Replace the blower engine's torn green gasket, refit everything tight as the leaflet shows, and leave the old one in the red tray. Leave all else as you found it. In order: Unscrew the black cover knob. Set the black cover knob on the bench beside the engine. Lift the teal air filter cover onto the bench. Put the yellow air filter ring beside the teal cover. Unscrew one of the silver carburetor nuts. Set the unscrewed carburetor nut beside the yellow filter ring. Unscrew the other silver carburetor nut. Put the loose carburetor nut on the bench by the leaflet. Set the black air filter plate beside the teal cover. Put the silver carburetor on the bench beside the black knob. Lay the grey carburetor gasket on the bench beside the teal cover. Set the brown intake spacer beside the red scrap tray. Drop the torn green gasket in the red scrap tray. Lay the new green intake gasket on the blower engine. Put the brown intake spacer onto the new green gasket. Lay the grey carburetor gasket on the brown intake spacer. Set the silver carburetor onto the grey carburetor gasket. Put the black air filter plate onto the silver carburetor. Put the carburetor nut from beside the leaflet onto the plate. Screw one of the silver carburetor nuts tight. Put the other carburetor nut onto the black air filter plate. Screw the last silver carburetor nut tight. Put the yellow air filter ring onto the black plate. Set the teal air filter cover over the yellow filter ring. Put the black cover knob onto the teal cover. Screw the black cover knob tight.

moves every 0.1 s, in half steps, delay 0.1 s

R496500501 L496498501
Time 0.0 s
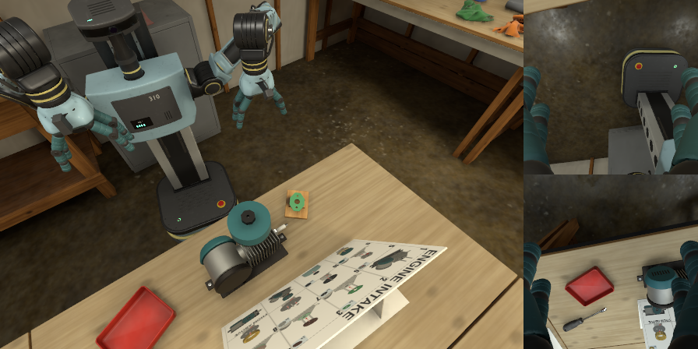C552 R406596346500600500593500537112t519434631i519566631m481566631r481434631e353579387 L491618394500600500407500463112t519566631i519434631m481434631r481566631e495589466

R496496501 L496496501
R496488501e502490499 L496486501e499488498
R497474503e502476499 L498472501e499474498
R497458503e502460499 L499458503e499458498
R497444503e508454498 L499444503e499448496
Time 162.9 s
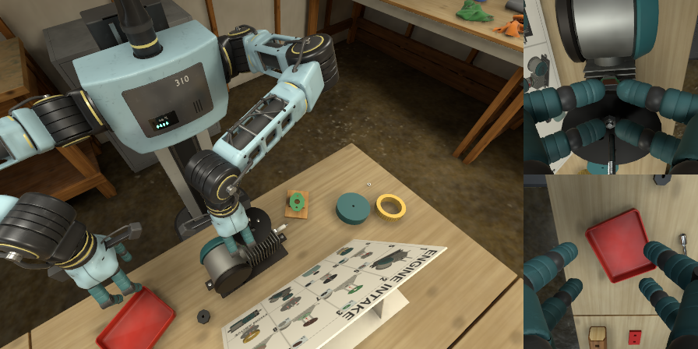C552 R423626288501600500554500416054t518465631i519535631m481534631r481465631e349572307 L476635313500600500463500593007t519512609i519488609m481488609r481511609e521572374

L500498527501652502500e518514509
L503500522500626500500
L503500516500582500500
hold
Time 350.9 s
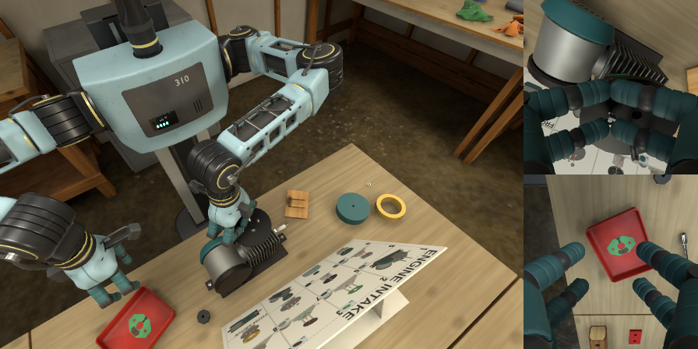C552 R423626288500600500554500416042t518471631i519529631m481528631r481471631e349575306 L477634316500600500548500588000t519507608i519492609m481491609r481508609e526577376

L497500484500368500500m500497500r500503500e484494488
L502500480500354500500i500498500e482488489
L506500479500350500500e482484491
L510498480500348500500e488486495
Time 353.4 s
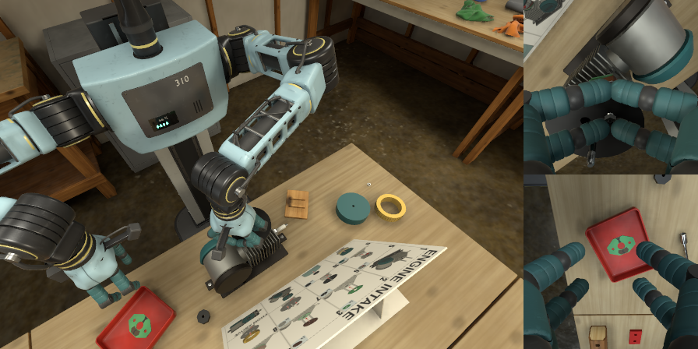C552 R423626288500600500554500416042t518471631i519529631m481528631r481471631e349575306 L479634310500600500405500532000t519507609i519494609m481492609r481508609e522573374

L484502522500654500500
L489502525501652502500
L494500527501652502500m500504498r500497498e515514508
L498500528501652502500e516512510
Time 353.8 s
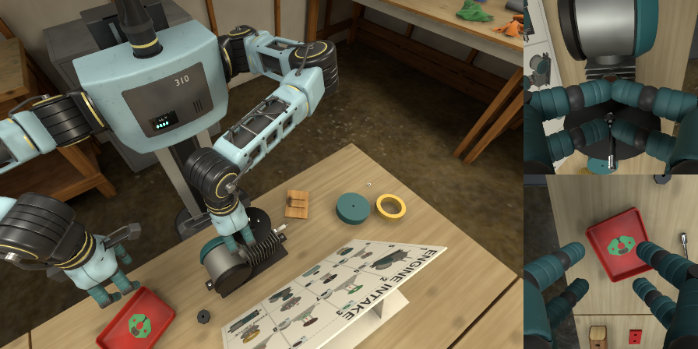C552 R423626288500600500554500416042t518471631i519529631m481528631r481471631e349575306 L476634313501600500462501593000t519507609i519494609m481491609r481508609e523575374

L502500527500646500500e516508512
L502500520500606500500
hold
hold
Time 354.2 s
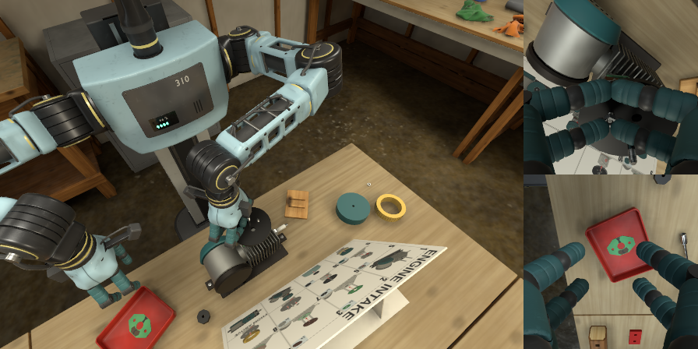C552 R423626288500600500554500416042t518471631i519529631m481528631r481471631e349575306 L476634316500600499541501591000t519507609i519494609m481491609r481508609e525576376

hold
L499500504
Li500502499
Lt500500499i500501499m500503498
Lt500502500i500498500m500501499r500500499
L498502501500472500500t500504500i500495500m500498499r500503499
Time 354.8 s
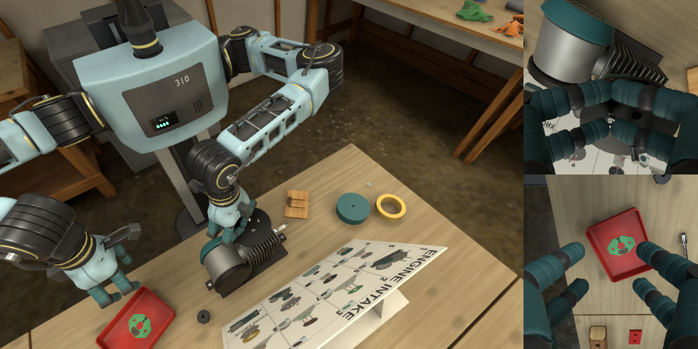C552 R423626288500600500554500416042t518471631i519529631m481528631r481471631e349575306 L477634317500600499549500587000t519507609i519494609m481491609r481508609e526577376

L496500493500426500500t500504501m500497500r500504500
L497500484500384500500m500497500e484492488
L500500479500360500500e482488489
L504500480500350500500e485488492
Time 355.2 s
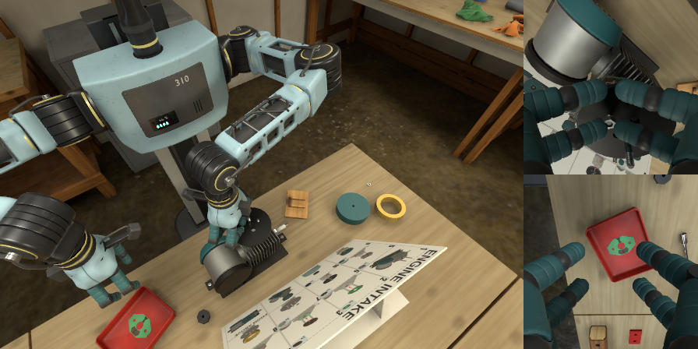C552 R423626288500600500554500416042t518471631i519529631m481528631r481471631e349575306 L476634315500600500520500598005t519511609i519489609m481489609r481511609e524576375

L508498481498348501500e487490494
L514498483498346501500e493490498
L519498486498348501500e493486498
L520498490500348500500
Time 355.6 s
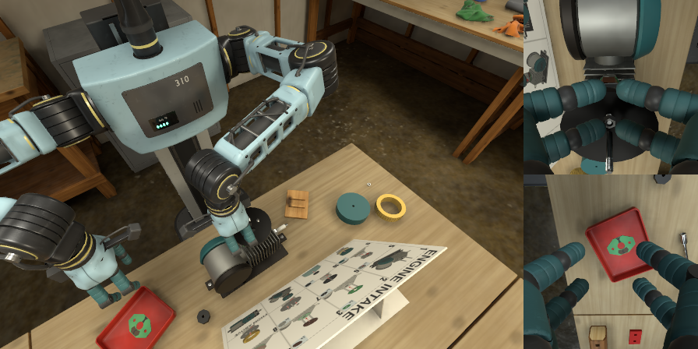C552 R423626288500600500554500416042t518471631i519529631m481528631r481471631e349576306 L477634312500600500439500580006t519511609i519489609m481488609r481512609e522574374

L522498495500348500500
L520498498499374498500
L513498500499418498500
hold
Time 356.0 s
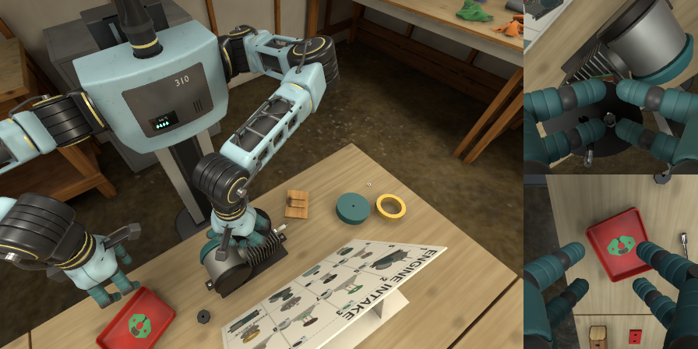C552 R423626288500600500554500416042t518471631i519529631m481528631r481471631e349575306 L480634310500600500400500508006t519511609i519489609m481488609r481512609e522572374

hold
L501500504
hold
Lt500495500i500505500m500505500r500495500
hold
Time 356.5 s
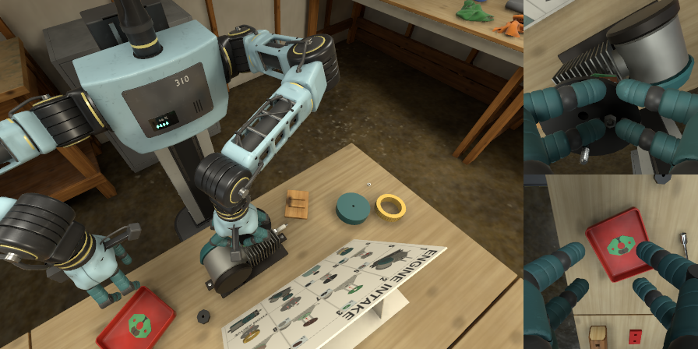C552 R423626288500600500554500416042t518471631i519529631m481528631r481471631e349575306 L481634310500600500400500491006t519511609i519489609m481488609r481512609e522572374

L501498502498502501500t500495500i500505500m500505500r500495500
Lt500500499i500500499m500501499r500499499
L499500503500510500500t500497498i500504497m500505497r500495497
L493502504500550500500t500498498i500502498m500503498r500497498e497502497
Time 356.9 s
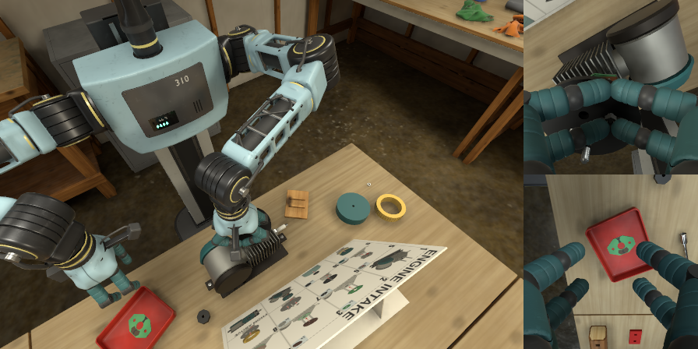C552 R423626288500600500554500416042t518471631i519529631m481528631r481471631e349575306 L481634310500600500400500492000t519507610i519493609m481492609r481508610e522572374

L485500505500596500500t500496498i500505497m500506496r500494496e497506497
L480500509500630500500t500499499i500501499m500503498r500497498e496510495
L479500513500646500500e501516497
L483500518500650500500e504516499
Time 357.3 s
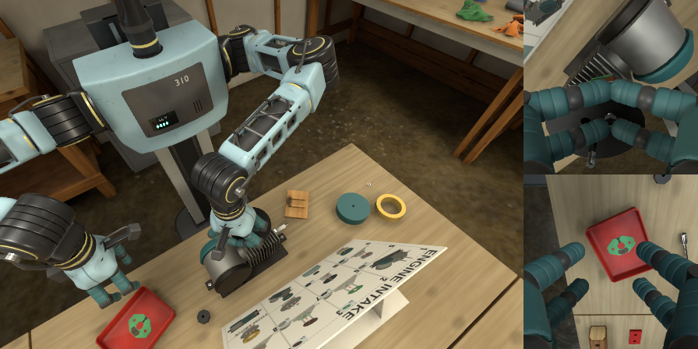C552 R423626288500600500554500416042t518471631i519529631m481528631r481471631e349575306 L479634310500600500406500533000t519506608i519494608m481492609r481508609e522573374

L486500521501652502500e509516503
L489500525501652502500e513514506
L494500527500652500500e512514505
L498500528500652500500e515514508
